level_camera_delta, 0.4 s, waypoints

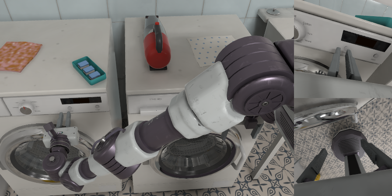R 344 744 563, 0 100 0, 100 0 7, 104. L -306 695 629, -12 0 99, 99 0 12, 16. Camera 1457, 0 70 71, 100 0 0

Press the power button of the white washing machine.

R500500500500500500500 L501501508500500500500
